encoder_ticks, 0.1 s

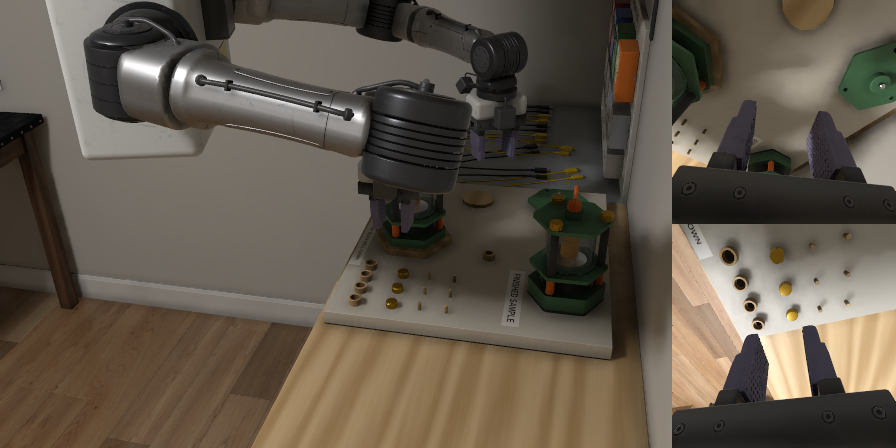R joints 86 30 -109 127 74 -75 27, 357 -85 164, 0 0 -100, 95 -31 0, 34. L joints 72 33 -82 94 75 -88 -14, 545 147 173, -1 0 -100, 96 28 -1, 48. Torso joints 534. Base. Camera 339 -1117 728, -6 87 -48, 100 4 -6
3026,2395,805,3492,2890,1193,2354,34,2867,2425,1109,3112,2906,1042,1884,48,534,0,0,2048

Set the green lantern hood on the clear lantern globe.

3026,2395,805,3492,2890,1193,2354,34,2871,2388,1099,2961,2907,1080,1776,48,534,0,0,2048
